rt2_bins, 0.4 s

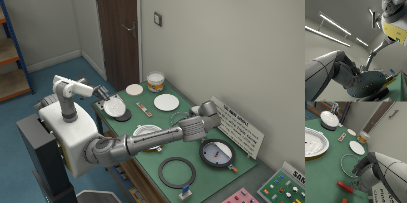R 709 -203 130, 2 -1 -100, 33 95 0, 22, tips 15 31 134, 26 70 136, 7 70 135, -11 43 71. L 452 349 99, 18 -94 -29, -6 29 -96, 0, tips 17 -40 133, 26 -52 135, 7 -52 134, -11 -47 60. Base. Camera -292 -988 1402, 49 57 -66, 76 -65 0

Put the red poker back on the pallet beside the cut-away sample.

0 128 128 128 128 128 128 200 128 128 128 128 128 128 128 128 128 128 128 128 133 127 128 128 128 128 255 128 128 128 128 128 128 128 128 128 128 128 128 125 129 128
